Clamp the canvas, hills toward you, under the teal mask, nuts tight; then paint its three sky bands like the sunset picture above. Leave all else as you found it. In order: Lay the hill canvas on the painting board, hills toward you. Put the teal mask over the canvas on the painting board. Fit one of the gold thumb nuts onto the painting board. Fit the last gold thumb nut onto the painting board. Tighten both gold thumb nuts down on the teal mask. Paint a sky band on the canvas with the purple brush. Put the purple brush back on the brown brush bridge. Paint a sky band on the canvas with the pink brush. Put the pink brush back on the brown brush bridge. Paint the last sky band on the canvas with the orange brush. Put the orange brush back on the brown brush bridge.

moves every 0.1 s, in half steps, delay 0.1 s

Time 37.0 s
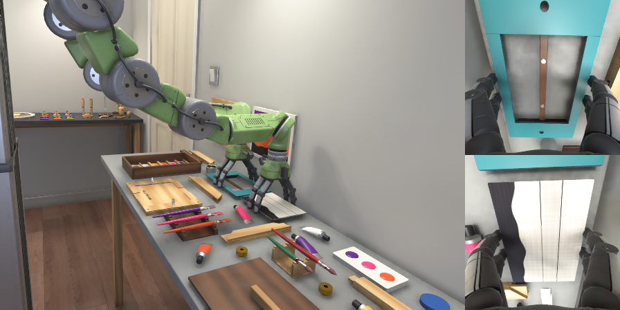C514 R539600497500600500588500548125t518429647i518571647m482571647r482429647e476529452 L511600547500600500413500452126t518578644i518422644m482422644r482578644e438526523

R494460497 L494462497
R494454497 L494456497
R494464497 L494464497
hold
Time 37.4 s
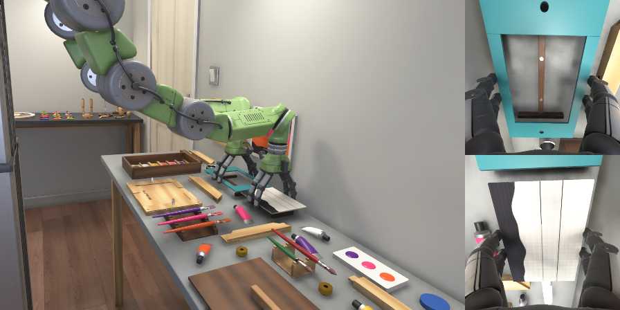C514 R538594497500600500588500548125t518430647i518571647m482571647r482430647e475529451 L510594547500600500413500452126t518578644i518422644m482422644r482578644e436526522

hold
hold
hold
R479476503 L483474511499500498500
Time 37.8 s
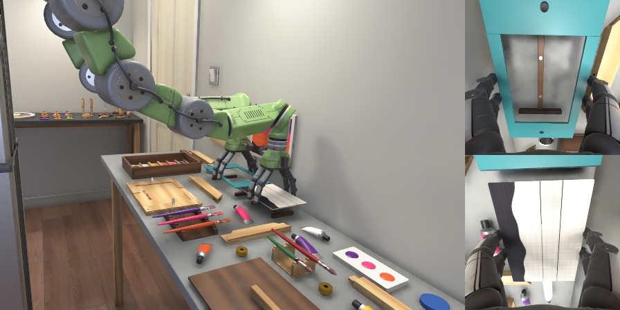C514 R538592496500600500588500548125t518430647i518571647m482571647r482430647e475528451 L510592547500600500413500452126t518578644i518422644m482422644r482578644e436525522

R455454504502500499500 L465450524502500495500
R425448509506500494500 L443442542508500489500
R404458511510500490500 L425452555511500483500
R390476515514498488500 L413470566511500483500
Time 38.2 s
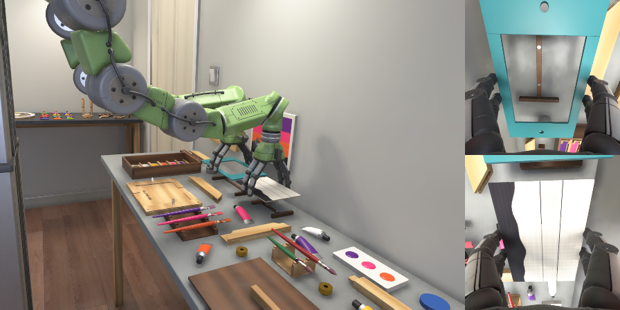C514 R531585498502600502588497548125t518430647i518571647m482571647r482430647e468530449 L505585552504600502413505452126t518578644i518422644m482422644r482578644e429528522

R383490516516500487500 L408488570510500485500
R383500516517500489500e411544450 L410498574511498492500
R385502515516500491500e419538448 L412500573510498497500e467518502
R385502515512498498500e434526454 L414500572508498498500
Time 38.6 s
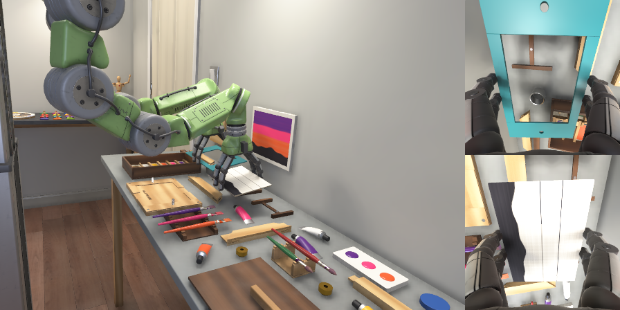C514 R508582501512598513587484547125t518430647i518571647m482571647r482430647e449539439 L486581566515598510414518452126t518578644i518422644m482422644r482578644e412536522

R385498515509498500500 L415498569510500497500
R383500516504500507500 L424502557508500498500
R383498516498500513500 L444498544505500497500
R386500516493498517500 L469498523
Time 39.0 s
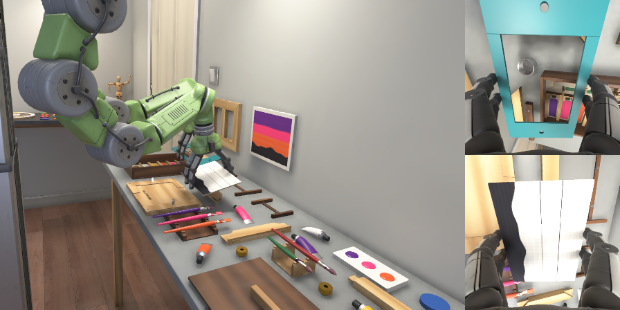C514 R484582505513597519586480547125t518430647i518571647m482571647r482430647e437543430 L470581581517597515414522453126t518578644i518422644m482422644r482578644e402539522

R389502517491498516500
R393508517489498517500
R399516516489498517500 L501498497
R420534512492498514500
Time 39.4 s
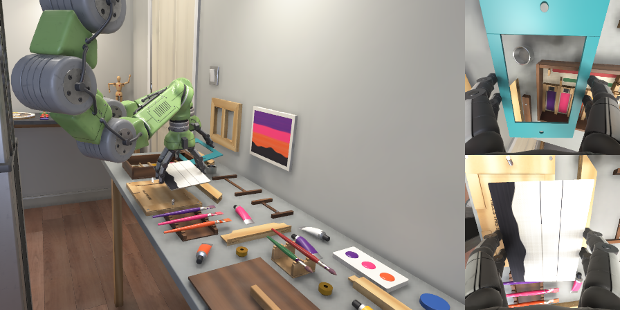C514 R461583508502599513587492548125t518430647i518571647m482571647r482430647e434540430 L466581584518597516415524453126t518578644i518422644m482422644r482578644e400540522

R445550507494500510500
R469554501497500506500
R484544500
R495524498
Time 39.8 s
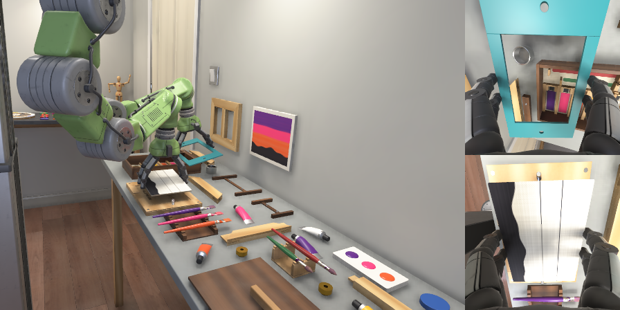C514 R449592510495600508587500549125t518430647i518571647m482571647r482430647e433541431 L466581584518597516415523453126t518578644i518422644m482422644r482578644e400540522

hold
hold
hold
hold
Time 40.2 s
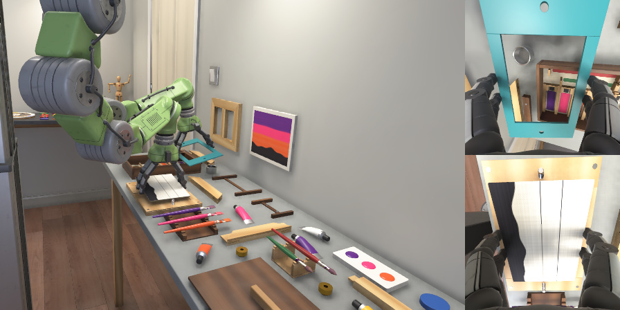C514 R448595510495600508587501549125t518430647i518571647m482571647r482430647e432542431 L466581584518597516415523453126t518578644i518422644m482422644r482578644e400540522

R499500498
hold
L498498496
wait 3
R498504496e499488498 Le499488498
R500508496e498490496 Li500516505
